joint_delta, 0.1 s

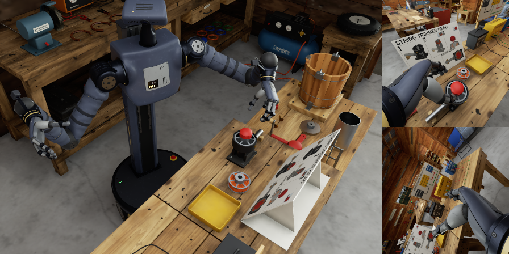R joints 1 36 75 124 86 -87 82, 359 -497 1169, 73 68 3, 67 -70 -25, 96, tips 15 -12 123, 21 106 124, 4 106 125, -13 107 122, -28 104 102. L joints 46 49 -10 112 -107 90 -133, 529 242 1083, 0 -55 -84, -100 0 0, 67, tips 15 -6 125, 23 -88 126, 6 -88 125, -10 -40 66, -22 -39 60. Torso joints 651. Base. Camera 1269 -580 1971, -61 41 -67, 54 84 3

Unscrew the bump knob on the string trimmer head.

L509498490495500506489501t500500500i500500500m501500500r500500500l500500500 B500500500
